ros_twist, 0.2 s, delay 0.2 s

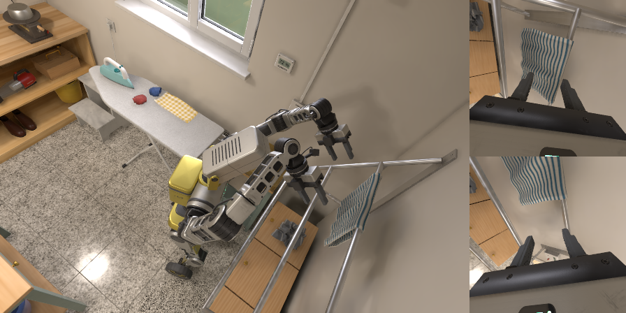R 409 -81 1507, 74 -27 -61, 58 -21 79, 56. L 491 149 1508, 74 -26 -62, 58 -21 79, 55. Base. Camera 144 -541 2195, -4 60 -80, 94 30 18

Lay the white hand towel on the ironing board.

right_twist: {linear: {x: 0.000, y: 0.000, z: 0.000}, angular: {x: 0.00, y: 0.00, z: 0.00}}
right_gripper: {position: 0.056}
left_twist: {linear: {x: 0.000, y: 0.000, z: 0.000}, angular: {x: 0.00, y: 0.00, z: 0.00}}
left_gripper: {position: 0.055}
cmd_vel: {linear: {x: 0.045, y: 0.000}, angular: {z: 0.02}}
